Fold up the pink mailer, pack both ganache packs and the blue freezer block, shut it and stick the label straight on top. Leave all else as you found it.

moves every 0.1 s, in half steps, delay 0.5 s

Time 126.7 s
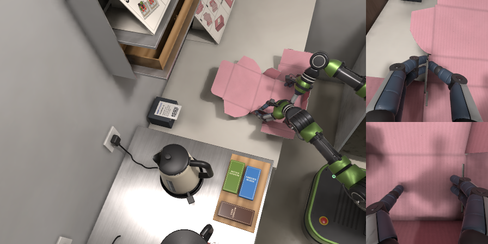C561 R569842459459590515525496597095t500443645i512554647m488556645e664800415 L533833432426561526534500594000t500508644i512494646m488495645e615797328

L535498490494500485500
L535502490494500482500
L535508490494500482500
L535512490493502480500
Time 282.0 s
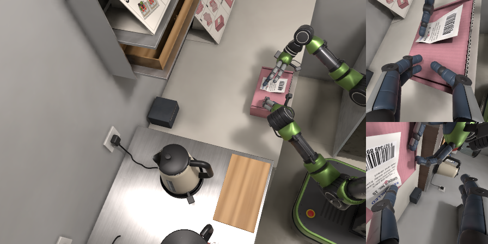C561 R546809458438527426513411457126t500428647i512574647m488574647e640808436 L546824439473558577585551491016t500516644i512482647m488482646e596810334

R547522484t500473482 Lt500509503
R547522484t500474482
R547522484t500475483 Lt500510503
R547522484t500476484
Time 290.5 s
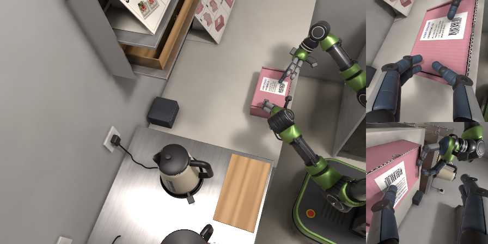C561 R562810461440528425511410458126t500428647i512574647m488574647e647810433 L545823436470557576585553493020t500519645i512483647m488482646e597811332

R463518512t500472483
R476522506 Lt500518503
R481522503 Lt500518503
Lt500517502
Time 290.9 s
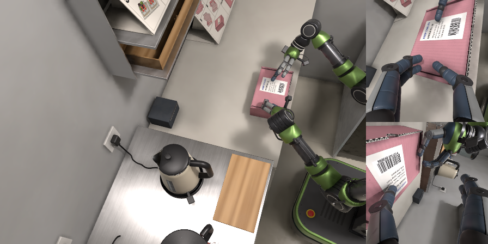C561 R554809465440529425510410457126t500427646i512574647m488574647e641808438 L545823436470557576585553494021t500520646i512483647m488482646e597811332

hold
Rt500474483 Lt500516502
L499518501
Rt500475484
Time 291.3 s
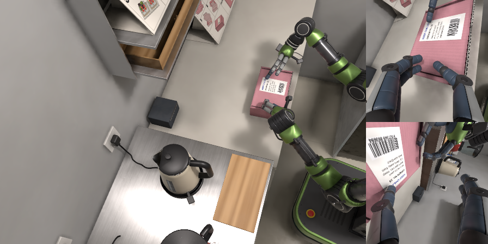C561 R549809467440530426510411456126t500425646i512574647m488574647e638806441 L545823436470557576585553494022t500521647i512482647m488482646e597811332

R492518500 Lt500520502i500495500m500496500
R492506500t500474484 Lt500530500i500487500m500487500
R492492500 Lt500542497i500479500m500479500
R493474501 L500516500t500549495i500479500m500478500
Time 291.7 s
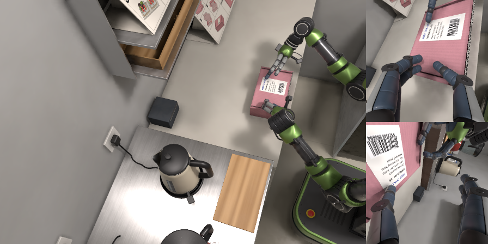C561 R548809467440530426509411456126t500426646i512574647m488574647e637806441 L545823436470557576585552493022t500521646i512482647m488482646e597811332

R498460507 Li500485500m500485500
R517444528t500487491 L509516498t500543496
R539432551t500502502 L513510496t500542496
R556434574501502504500t500518512 L510498496t500540496
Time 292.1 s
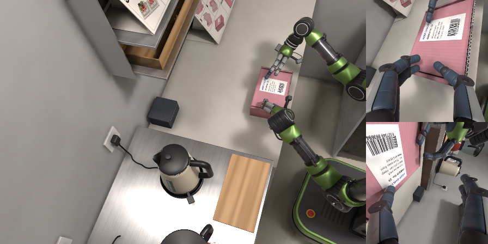C561 R547808467440529426510410457126t500421643i512574647m488574647e637806441 L545823436470557576585553494036t500525645i512472647m488472647e597811332

R564444585503504506500t500521513 L505486490t500535496
R560456584504506507500t500517510 L492472470t500528496
R553464573507506507500 L480462445t500517497
R536476546t500504502 L470456419t500505499
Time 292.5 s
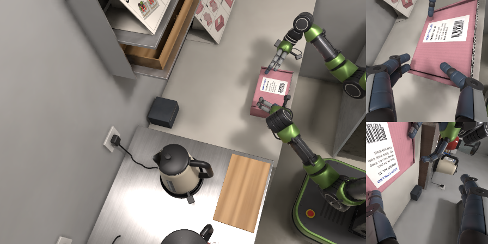C561 R548801469440528425510410458126t500402631i512574647m488574647e635805444 L544821436470557577585552494062t500537644i512458647m488458647e597811332

L466456406t500481504
L465462402503498503500t500474505
L467468411507494502500t500476504
L480480440t500486501
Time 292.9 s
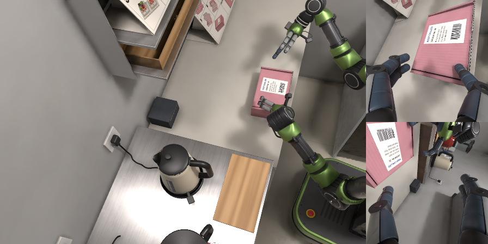C561 R560791486436527428512411455126t500423645i512574647m488574647e637801454 L543816433471559575586551493098t500572641i512458647m488458647e596811333

hold
L498498491t500497500
hold
hold
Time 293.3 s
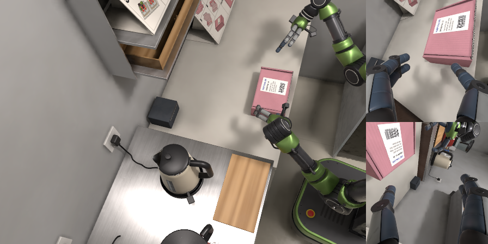C561 R562789489436528429513412454126t500425646i512574647m488574647e638801455 L538810418470558576585552494080t500554645i512458647m488458647e596811329

hold
hold
hold
hold
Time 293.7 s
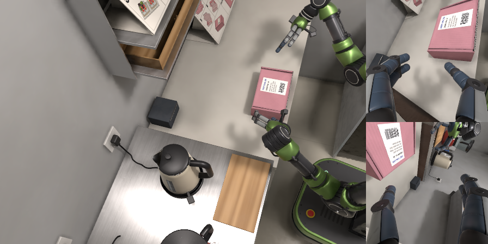C561 R562789489436528429513412454126t500425646i512574647m488574647e638801455 L536808413469556577585552496070t500545646i512458647m488458647e598812326

hold
hold
hold
hold
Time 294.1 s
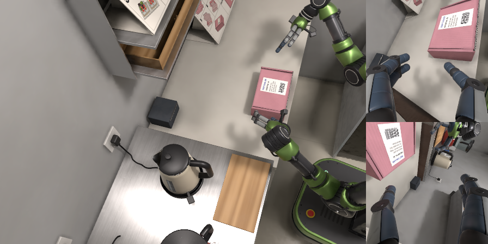C561 R562789489436528429513412454126t500425646i512574647m488574647e638801455 L536808413469556576585552496070t500544646i512458647m488458647e598812326

hold
hold
hold
hold
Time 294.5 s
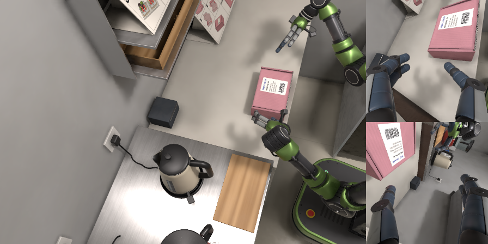C561 R562789489436528429513412454126t500425646i512574647m488574647e638801455 L536808413469556576585552496070t500544646i512458647m488458647e598812326

done
